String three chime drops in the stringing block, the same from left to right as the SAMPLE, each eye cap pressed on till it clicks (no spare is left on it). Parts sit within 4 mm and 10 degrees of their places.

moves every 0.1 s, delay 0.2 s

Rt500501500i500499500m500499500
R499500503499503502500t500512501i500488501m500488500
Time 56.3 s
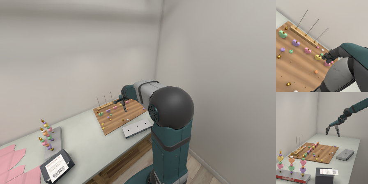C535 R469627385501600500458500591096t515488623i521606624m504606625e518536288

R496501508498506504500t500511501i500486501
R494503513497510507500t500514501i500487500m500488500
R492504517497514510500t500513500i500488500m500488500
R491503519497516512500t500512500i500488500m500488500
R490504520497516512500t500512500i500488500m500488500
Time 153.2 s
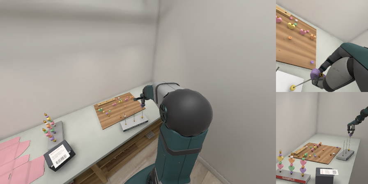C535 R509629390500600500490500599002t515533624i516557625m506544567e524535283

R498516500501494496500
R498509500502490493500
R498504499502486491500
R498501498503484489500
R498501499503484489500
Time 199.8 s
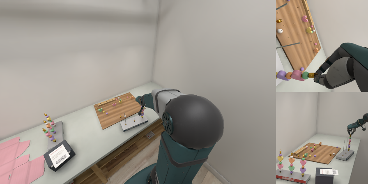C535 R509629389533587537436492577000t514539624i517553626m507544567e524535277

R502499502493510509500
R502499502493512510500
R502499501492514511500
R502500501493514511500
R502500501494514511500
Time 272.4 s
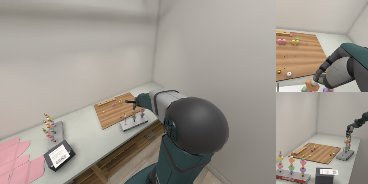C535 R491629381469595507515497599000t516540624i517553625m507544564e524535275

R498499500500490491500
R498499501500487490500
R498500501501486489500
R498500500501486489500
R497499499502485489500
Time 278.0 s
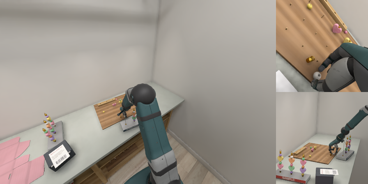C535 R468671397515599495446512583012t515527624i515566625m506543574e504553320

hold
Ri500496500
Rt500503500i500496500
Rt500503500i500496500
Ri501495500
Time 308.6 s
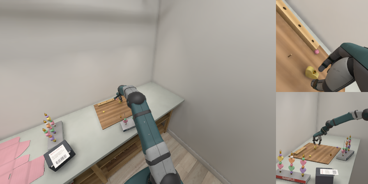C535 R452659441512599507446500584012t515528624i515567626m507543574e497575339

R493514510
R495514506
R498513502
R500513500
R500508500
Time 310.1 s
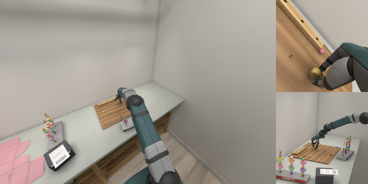C535 R450667445511599507446500584002t515533625i516558627m507543574e495583343

hold
Rm500500497
Rm500500497
Rm500500497
hold
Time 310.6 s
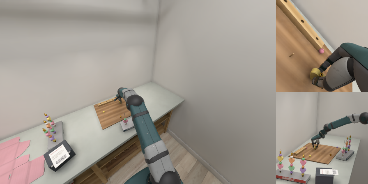C535 R450668445511599507446500584002t515533625i516557626m507543571e495583343

R500498500m500500497
R500488500
R500477499
R502469493500499500500
R505468484
R509470470
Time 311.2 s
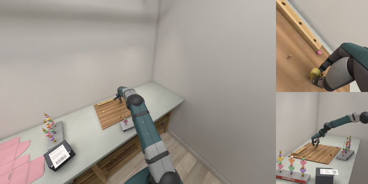C535 R450663445511599507446500584002t515533625i516557626m507544567e495581342

R513474458500499500500
R515476451
R515477449
R515478450499499500500
R515478450
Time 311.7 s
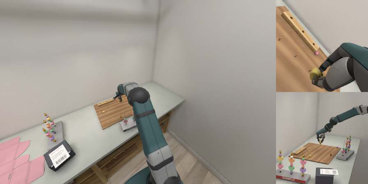C535 R455649429511599509444499583002t515533625i516557626m507544566e500561328

R515478450499499499500
R515478449499498499500
R515478449
R515478450499499500500
R515478450499498500500
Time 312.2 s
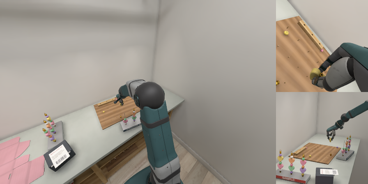C535 R462639405511599509443499582002t515533625i516557626m507544566e509543306

R515478452
R512482459499498499500
R509486469
R505493483
hold
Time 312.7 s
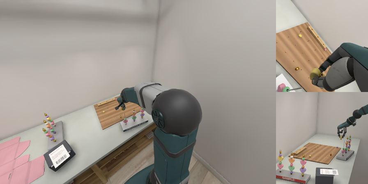C535 R470627379511599510440499580002t515533625i516557626m507544566e520535282

R499500499499500500500
hold
R500499500t501506498i500495498m500501500
hold
hold
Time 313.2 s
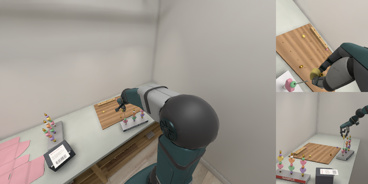C535 R471625374511599509440500580002t515533625i516557626m507544566e522535277

hold
R502503497
R503506495
R503508496
R501510499
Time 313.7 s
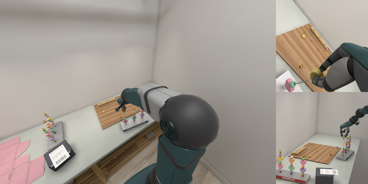C535 R472625374511599509440500580002t515534624i516557625m507544566e522535277

R500516500
R500521500
R501520500499503501500
R501516501497506503500
R502509501496510506500
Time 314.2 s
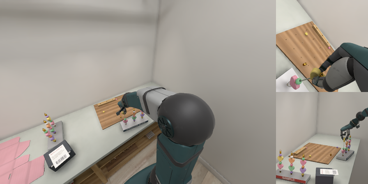C535 R472632373511599509440500580002t515534624i516557625m507544566e521535279

R502504501495514508500
R502501501495516510500
R502501501496516510500
R503501501496516510500
R503500500496516510500
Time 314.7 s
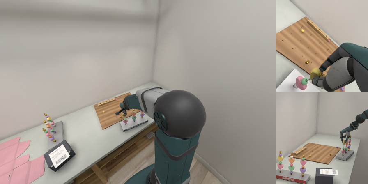C535 R472637373503600501453500588002t515534624i516557625m507544566e520535282

R503501500497516511500
R503502500498515511500
R503508500499513509500
R502513501499510507500
R501516500499506504500
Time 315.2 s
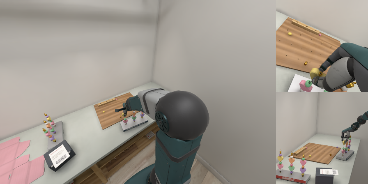C535 R473638373481598497483500599002t515534624i516557625m507544566e521535281

R500515500
R501510500
hold
R500500500
hold
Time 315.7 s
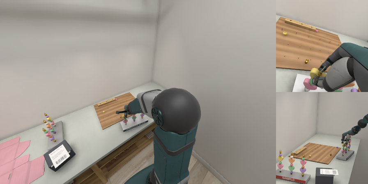C535 R473644373474597498492500600002t515534624i516557625m507545566e519536285

Rt500504499i501496499
Rt500501500i500499500
Rt500499500i500501500
Rt500497500i499503500
Rt500495500i499505500
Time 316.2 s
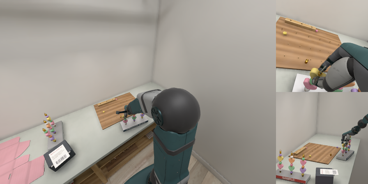C535 R473644373474597498492500600003t515533624i516558626m507545566e519536285

Rt500493500i499508500m500500502
Rt500497500i500506500
hold
Rm500500502
hold
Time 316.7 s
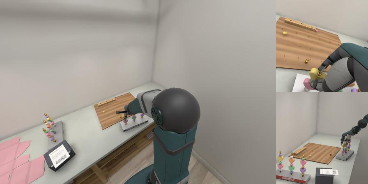C535 R473644373474597498492500600013t515527624i515566626m507545568e519536285

R501498500t500498500i500502500m499500502
R504486500500501500500m499500502
R509472502500502500500m500500502
R516461509500504499500m500500502
R522458518500505499500m500500502
R526467532500506498500
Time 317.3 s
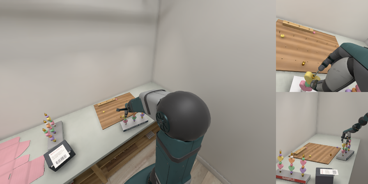C535 R475637373474597498494500600015t515526624i516568626m506544572e521535281

R530479542500506497500
R531492549500506496500m500499501
R532501550500505496500
R531513548500504496500
R529525545500503496500
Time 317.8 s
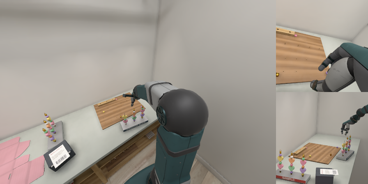C535 R489624392478598500504500600015t515525624i516568626m506544574e522535283

R526536541501503497500
R524542537501503498500
R522546533501502498500
R521548531501501497500
R520549530501501497500
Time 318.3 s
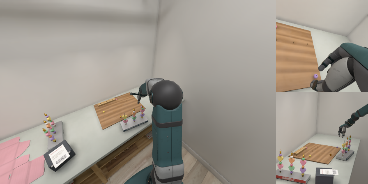C535 R502640413484599501510501600015t515525624i516568626m506543574e520542306

R519548530
R516541525501501498500
R513531519
R507517510
R503507504
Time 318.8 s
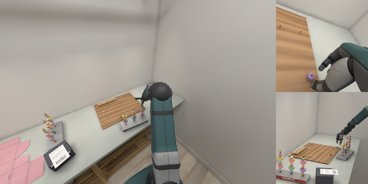C535 R511662427487599501511501599015t515525624i516568626m506543574e521555327

hold
R501500499500500500500
hold
hold
R496507501500499500500
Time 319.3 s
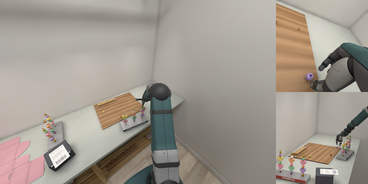C535 R512665429488599501511500599015t515525624i516568626m506543574e522558330

R492513502
R492517502500499500500
R496515500
R499509500
R499504500
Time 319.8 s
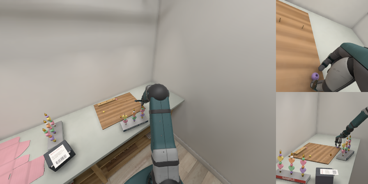C535 R510670429488599501510500600015t515525624i516568626m506543574e521560333

hold
Rt500505500i500494500
hold
R500501499t500505500i500493500
Rt500504500i500493499
Rt500504500i501493499
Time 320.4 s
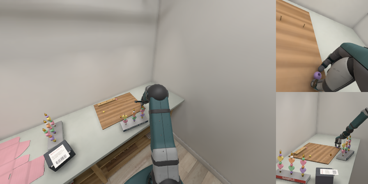C535 R509671430488599501510500600010t515529624i515565626m506543574e521561334

R500501500t500500499i500497499
Rt500504499i501495499m500500499
Rt500505498i500494498m500500497
hold
Rt501506499m500500497
